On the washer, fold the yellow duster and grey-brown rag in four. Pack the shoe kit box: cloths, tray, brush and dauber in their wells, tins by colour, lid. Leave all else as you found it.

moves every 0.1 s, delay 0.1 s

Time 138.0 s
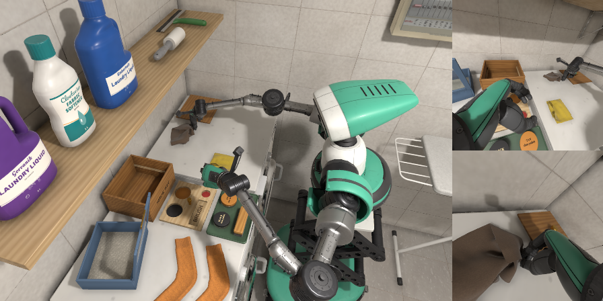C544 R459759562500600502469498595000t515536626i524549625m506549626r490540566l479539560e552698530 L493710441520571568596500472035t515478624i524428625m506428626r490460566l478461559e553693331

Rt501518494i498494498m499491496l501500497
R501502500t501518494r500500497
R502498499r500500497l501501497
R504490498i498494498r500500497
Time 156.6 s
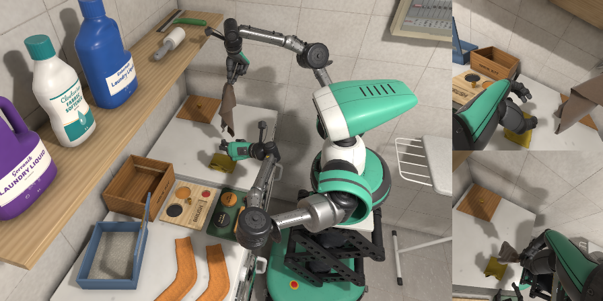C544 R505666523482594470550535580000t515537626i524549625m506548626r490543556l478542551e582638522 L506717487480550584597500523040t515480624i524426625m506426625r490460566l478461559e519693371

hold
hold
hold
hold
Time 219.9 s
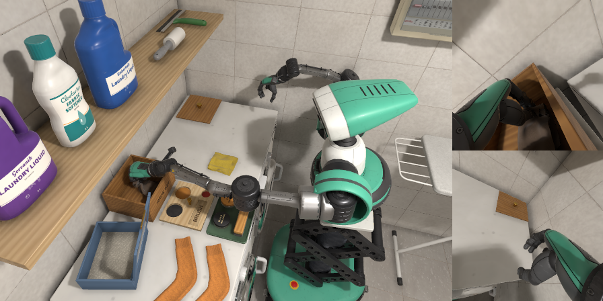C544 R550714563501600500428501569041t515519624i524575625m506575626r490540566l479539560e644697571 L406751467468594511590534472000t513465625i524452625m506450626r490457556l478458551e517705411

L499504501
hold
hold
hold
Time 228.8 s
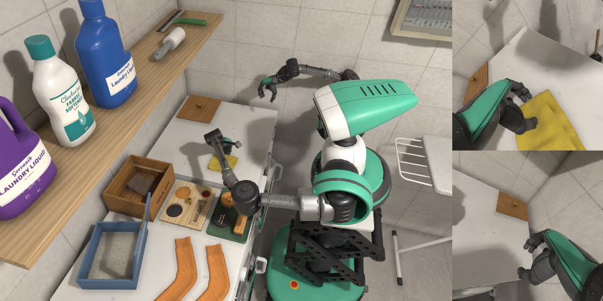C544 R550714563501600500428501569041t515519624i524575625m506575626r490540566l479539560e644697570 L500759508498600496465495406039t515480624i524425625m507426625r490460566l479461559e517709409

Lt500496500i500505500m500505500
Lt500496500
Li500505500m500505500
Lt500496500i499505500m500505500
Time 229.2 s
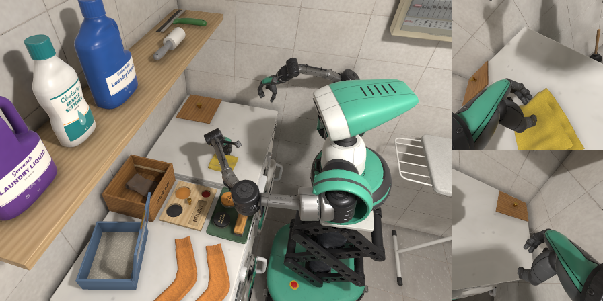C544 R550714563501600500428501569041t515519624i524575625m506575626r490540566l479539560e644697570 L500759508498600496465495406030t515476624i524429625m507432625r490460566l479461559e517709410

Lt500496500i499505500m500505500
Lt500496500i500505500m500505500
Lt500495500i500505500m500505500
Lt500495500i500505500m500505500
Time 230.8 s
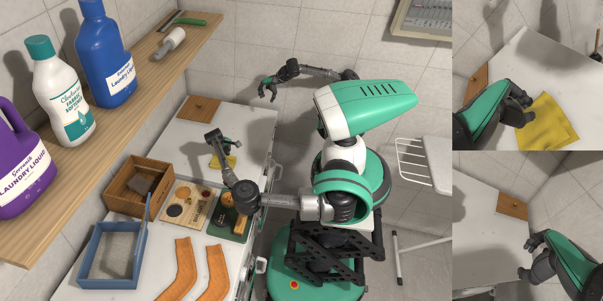C544 R550714563501600500428501569041t515519624i524575625m506575626r490540566l479539560e644697571 L500759508498600495465495407004t514468625i524449626m507450626r490460566l479461559e517709410

Lt502482494i498507497m499509495l501500497
Lr500500497
Lr500500497l501499498
Ll501500498
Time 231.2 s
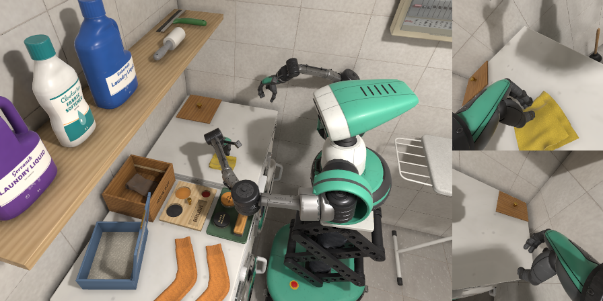C544 R550714563501600500428501569041t515519624i524575625m506575626r490540566l479539560e644697570 L500759508498600495465495407002t514467625i524450625m507450626r490460562l479461556e517709410

Lr500500497l500500498
Ll500500498
L500502500r500499497l500500498
L499496498l500499498
L498487496r500499498
L496473492r500499498l500499499e497485492
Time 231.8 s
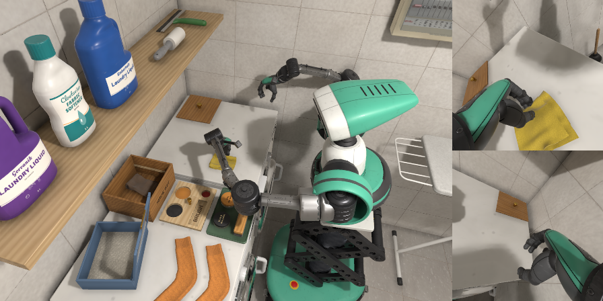C544 R550714563501600500428501569041t515519624i524575625m506575626r490540566l479539560e644697570 L500759507498600495465495407001t514467625i524450625m507450626r490459558l479460553e517709409

L494460489l500499499e496479491
L493452486r500499499e496477490
L493450486r499498499l500499499e498479492
L492449486e499478493
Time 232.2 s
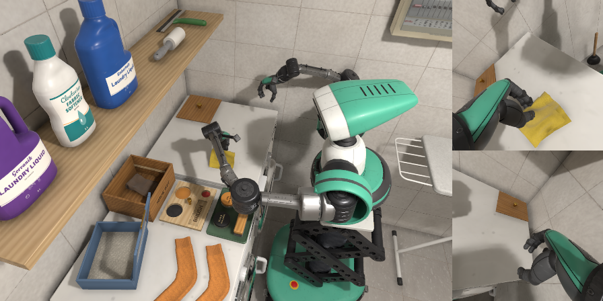C544 R550714563501600500428501569041t515519624i524575625m506575626r490540566l479539560e644697571 L498745504498600495465495407001t514467625i523450625m507450626r490459556l478459551e515702406

L492449485e500477494
L491454481501496500500e499480488
L488459477502492500500e499483480
L485470470503485500500
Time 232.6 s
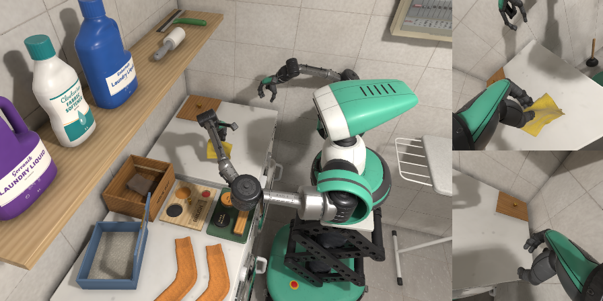C544 R550714563501600500428501569041t515519624i524575625m506575626r490540566l479539560e644697570 L494725497498600496467495406001t514467625i523450625m507450626r490457556l478458551e515693402

L481478464505479500500
L478483459506474500500
L477486457507472500500
L478487457507471500500e512498449
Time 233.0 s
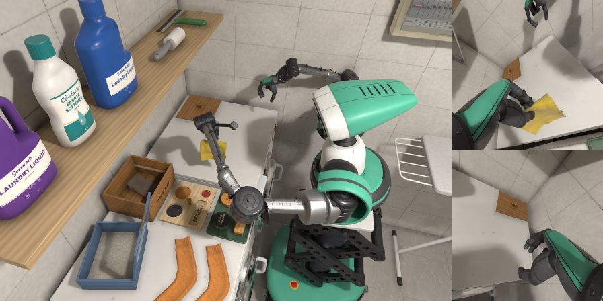C544 R550714563501600500428501569041t515519624i524575625m506575626r490540566l479539560e644697571 L487715484498600502492501400001t514466625i523450625m507450626r490457556l478458551e516691386

L478487458507472500500t503483495e515494453
L478488459506472501500e517495457
L477490459506472502500
L477493461506472503500
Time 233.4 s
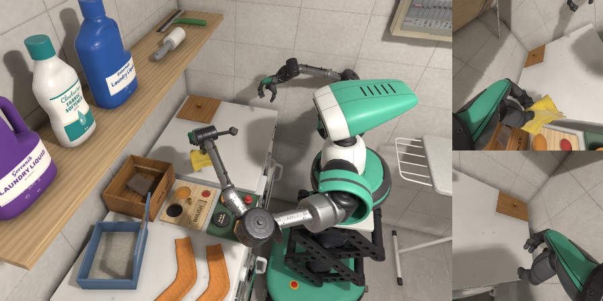C544 R550714563501600500428501569041t515519624i524575625m506575626r490540566l479539560e644696570 L477710468495599510531511406001t513466625i523450625m507450626r490457556l478458551e521689367

L476495463506472504500
L476497464505471505500
L475497465505471505500m498509496
L475497465504471506500
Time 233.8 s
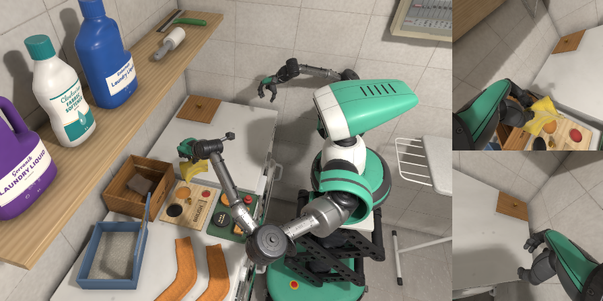C544 R550714563501600500428501569041t515519624i524575625m506575626r490540566l479539560e644697570 L467708453485598515564521426001t513466625i523450625m507450626r490457556l478458551e527690355

L475498466504472506500
L474499470504474505500e506499492
L471499476504477504500e501497499
L465499487502484503500
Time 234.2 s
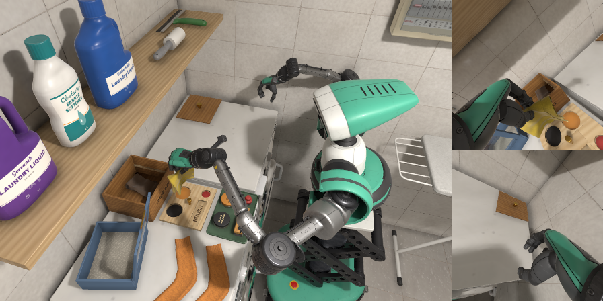C544 R550714563501600500428501569041t515519624i524575625m506575626r490540566l479539560e644697570 L456707439473595513585530457001t513466625i523450625m507450627r490457556l478458551e531690350

L461498498501490502500
L457500508
L455501512
L458505513500500501500
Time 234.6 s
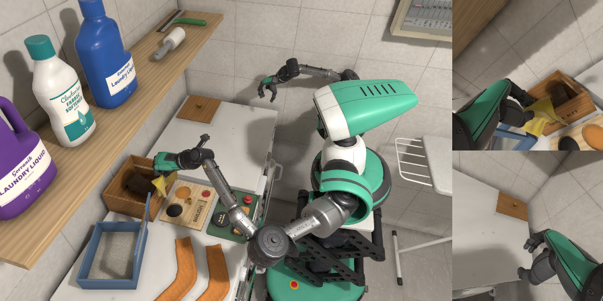C544 R550714563501600500428500569041t515519624i524575625m506575626r490540566l479539560e644697571 L441707437468594510590533472001t513466625i523450625m507450627r490457556l478458551e526689356

L465510512
L476520509e491504518
L486529505
L494537502
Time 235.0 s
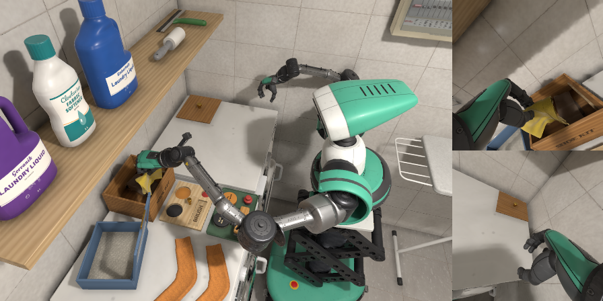C544 R550714563501600500428501569041t515519624i524575625m506575626r490540566l479539560e644697571 L427711441468594510590534472001t513466625i523450625m507450627r490457556l478458551e521690367

L497540501
L497540501
L494539502
L490536504
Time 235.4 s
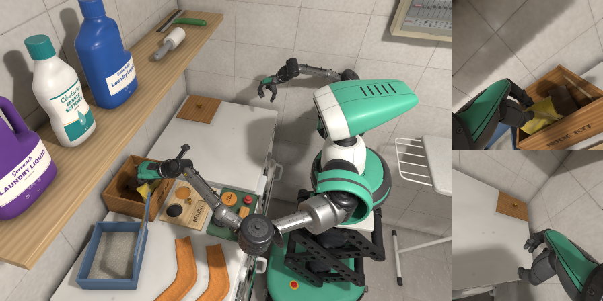C544 R550714563501600500428501569041t515519624i524575625m506575626r490540566l479539560e644697570 L425726442468594510590534472001t513466625i523450625m507450627r490457556l478458551e520696367

L486532505e495509513
L480525506
L475519507
L472516509
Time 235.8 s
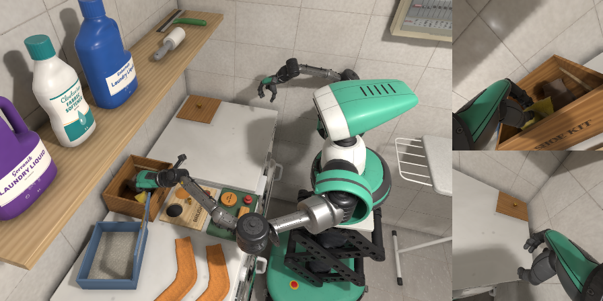C544 R550714563501600500428501569041t515519624i524575625m506575626r490540566l479539560e644697570 L419739444468594510590534472001t513466625i523450625m507450627r490457556l478458551e519700372

L472514508
L476515507
L480517506
L485517505
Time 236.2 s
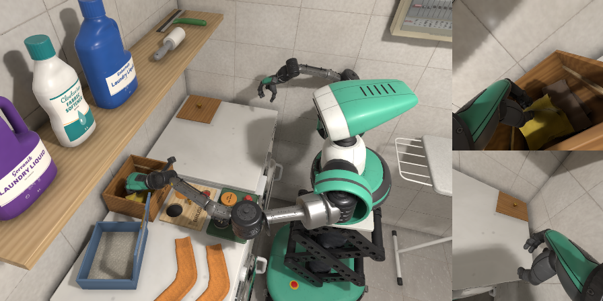C544 R550714563501600500428501569041t515519624i524575625m506575626r490540566l479539560e644697570 L409746447468594510590534472001t513466625i523450625m507450627r490457556l478458551e516704386

L489513504
L493508502
L496503501
hold
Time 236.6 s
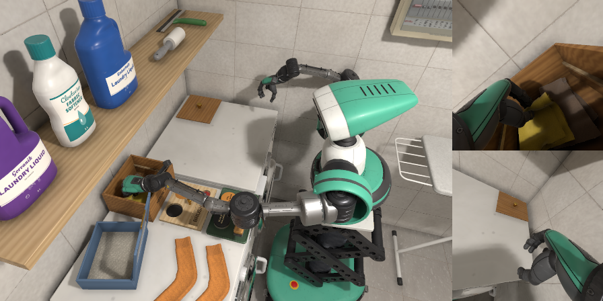C544 R550714563501600500428501569041t515519624i524575625m506575626r490540566l479539560e644697571 L404751449468594510590534472001t513466625i523450625m507450627r490457556l478458551e515706395

L500500500
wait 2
Lt503486496i499504499m499507496r500500501l500500501
Lt503495498i500495500m500496498r500501502l500500503
Lt502505499i501484501m500485499r500502505l500501505
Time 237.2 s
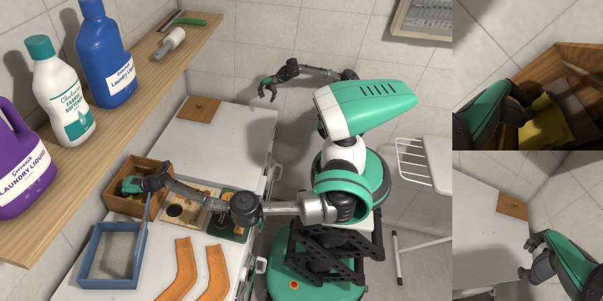C544 R550714563501600500428501569041t515519624i524575625m506575626r490540566l479539560e644697570 L403752449467594510590534472001t513466625i524450626m507450627r490457556l478458551e515706396

Lt502509500i501483501m499482499r500502508l501502504
Lt501512500i500485499m499485499l501501503
Lt500507501i499493499m499493500r500501505
Li499498499m500498500r500500502l500500502
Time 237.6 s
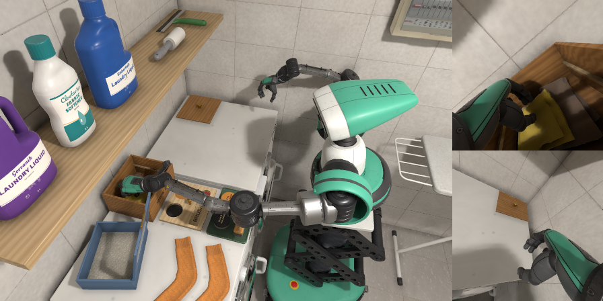C544 R550714563501600500428501569041t515519624i524575625m506575626r490540566l479539560e644697570 L403752449467594510590534472028t515475624i524432626m506431625r490459564l478460556e515706396

Lr500500502
L500499500t500499500l500500502
L500498500
Ll501500501
L501498500l501501501
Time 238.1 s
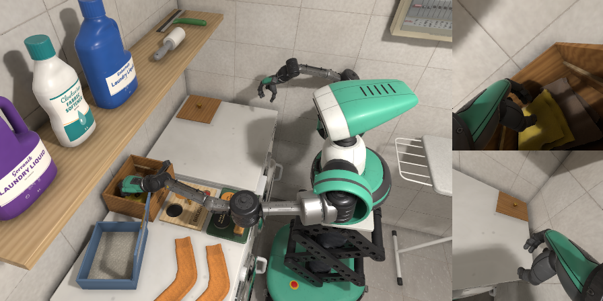C544 R550714563501600500428501569041t515519624i524575625m506575626r490540566l479539560e644697570 L403751449467594510590534472029t515475625i523431625m506431625r490460566l478460558e515706396

L501498500
L500497500
L501493500
L504487499
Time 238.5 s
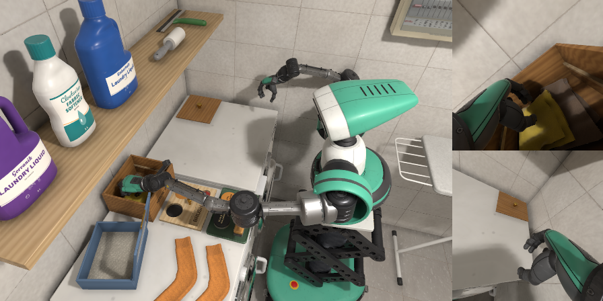C544 R550714563501600500428501569041t515519624i524575625m506575626r490540566l479539560e644697570 L403750449467594510590534472029t515475625i523431625m506431625r490460567l479461559e515706396

L506478498
L507470497
L508463498e500481484
L508456498
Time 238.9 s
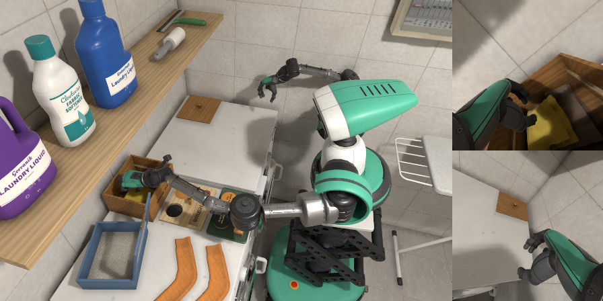C544 R550714563501600500428501569041t515519624i524575625m506575626r490540566l479539560e644697570 L406741448467594510590534472029t515475625i523431625m506431625r490460567l479461559e515703391

L509453498
L510453498
L520460499500500498500
L536471499499500496500
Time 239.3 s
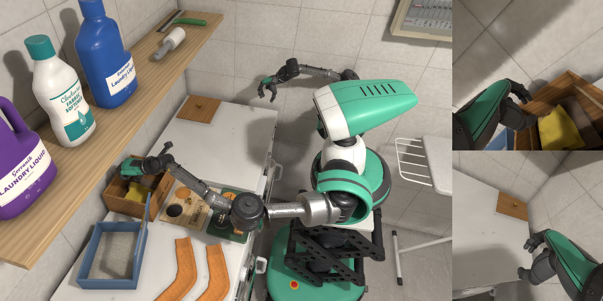C544 R550714563501600500428501569041t515519624i524575625m506575626r490540566l479539560e644697570 L409723447467594510590534472029t515475625i523431625m506431625r490460567l479461559e515695386

L551481500499500495500e510488462
L560487500499500495500e512489461
L564491501498500494500e514491464
L565492501498500493500e513493470
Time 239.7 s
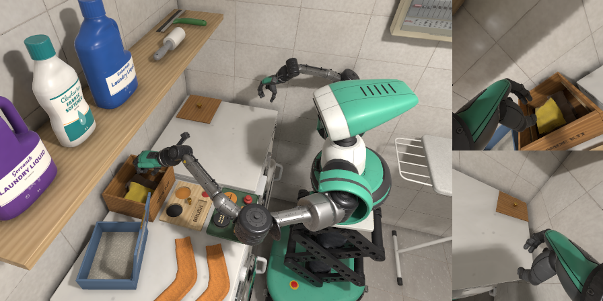C544 R550714563501600500428501569041t515519624i524575625m506575626r490540566l479539560e644697570 L430716447472596509591529472029t515475625i523431625m506431625r490460567l479461559e519690372

L565491502498500493500
L565492501498500493500
L566491501498500493500
L565492501498500492500e510491485
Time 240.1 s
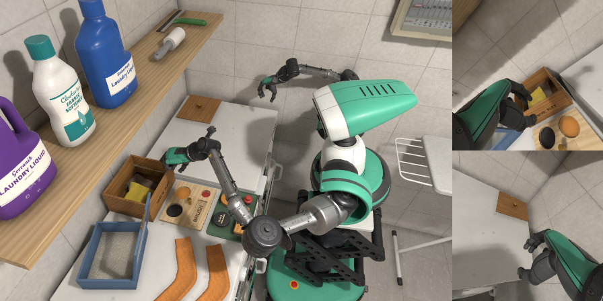C544 R550714563501600500428501569041t515519624i524575625m506575626r490540566l479539560e644697571 L456712447479598506594522472029t515475625i523431625m506431625r490460567l479461559e524688361

L565491502498500493500
L565492502498500493500
L558492501498500493500
L545494501498500494500
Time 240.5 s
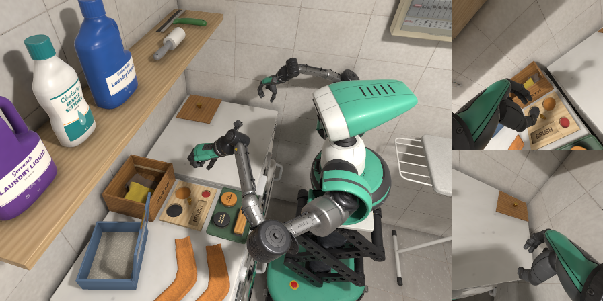C544 R550714563501600500428501569041t515519624i524575625m506575626r490540566l479539560e644697571 L482709447487599504595514472029t515475625i523431625m506431625r490460567l479461559e527685356

L528497501
L513499501
hold
hold
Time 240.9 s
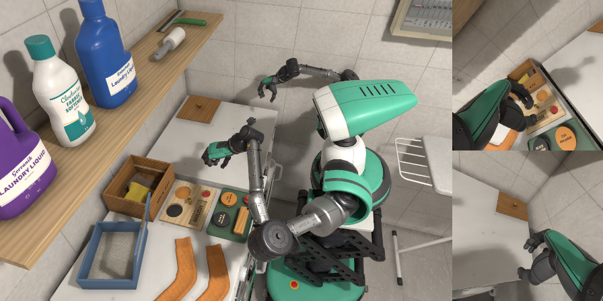C544 R550714563501600500428501569041t515519624i524575625m506575626r490540566l479539560e644697571 L492708447491600503596510472029t515475625i523431625m506431625r490460567l479461559e528683355

hold
B500500502
B500500509
B501501519
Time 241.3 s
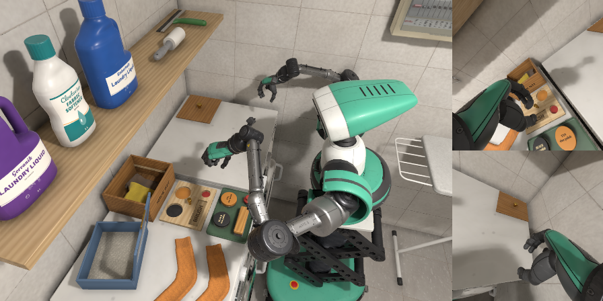C544 R550714563501600500428501569041t515519624i524575625m506575626r490540566l479539560e644697571 L492708447491600503596509472029t515475625i523431625m506431625r490460567l479461559e528683355

B501502530
B501503540
B501503550
L501499499 B502503559
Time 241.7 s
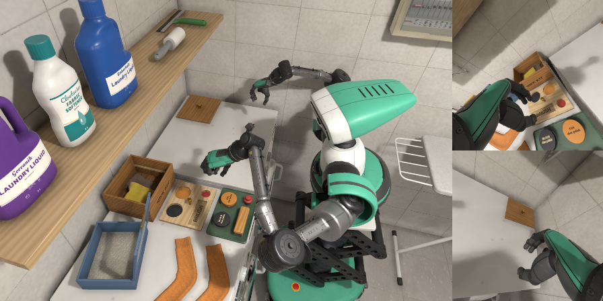C544 R539714555501600500422501562041t515519624i524575625m506575626r490540566l479539560e634697572 L491708435491600502598509481029t515475625i523431625m506431625r490460567l479461559e535683348

B502503566
B502504573
B502505579
B502505584
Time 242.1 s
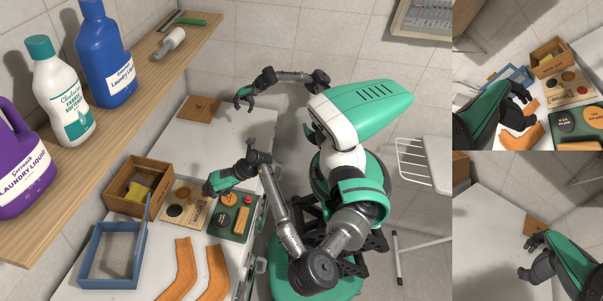C544 R518714537501600500411501547041t515519624i524575625m506575626r490540566l479539560e610697571 L494707410491600500600509500029t515475625i523431625m506431625r490460567l479461559e552683334

B502505586
B502505587
B502505588
B502505587
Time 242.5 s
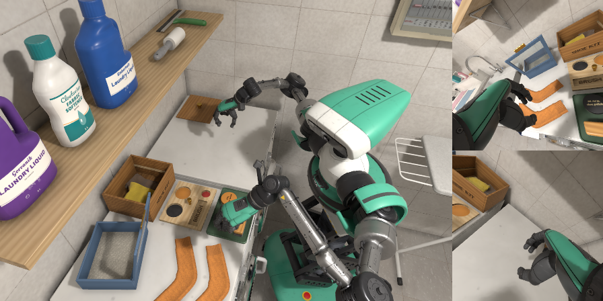C544 R498714509501600500403501524041t515519624i524575625m506575626r490540566l479539560e579697564 L505707379491600498597509523029t515475625i523431625m506431625r490460567l479461559e578683319

B502504584
B502504579
B502504574
B502504568
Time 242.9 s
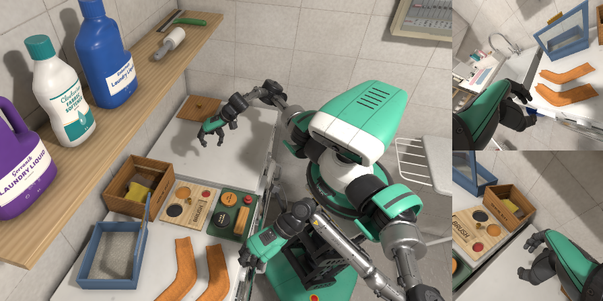C544 R485714478501600501400501501041t515519624i524575625m506575626r490540566l479539560e551697550 L521708353492600496589509545029t515475625i523431625m506431625r490460567l479461559e607683312

B502503561
B501503552
B501503542
B501502532
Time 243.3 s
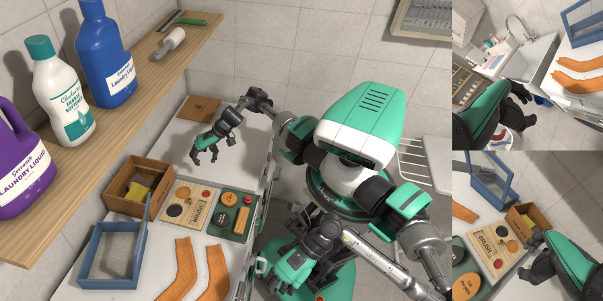C544 R480714455501600501401501485041t515519624i524575625m506575626r490540566l479539560e533697535 L536708338492600495581509558029t515475625i523431625m506431625r490460567l479461559e629683311

B501501521
B500500510
hold
hold
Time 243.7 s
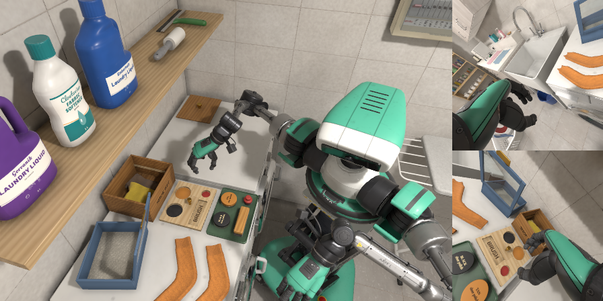C544 R480714447500600501402501480041t515519624i524575625m506575626r490540566l479539560e526697529 L541708333493600495577509563029t515475625i523431625m506431625r490460567l479461559e638683311

hold
hold
R497506498500501500500t500501500i500499500m500498499
R492514495500503501500t500503500
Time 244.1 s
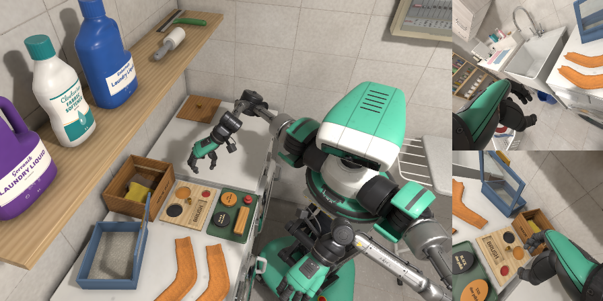C544 R480714447500600501402501480041t515519624i524575625m506575626r490540566l479539560e526697529 L541708333493600495577509563029t515475625i523431625m506431625r490460567l479461559e637683311

R485526491500505502500t500507499i500497500m500496499r500500498l500500498
R480536488500507502500t500501500i500499500m501500500r500499500l500499500
R476544485499509503500t500504500i500497500m500498500r500500499l500500499
R475546485499510503500t500497501i500499500m500501501r500500501l500500501
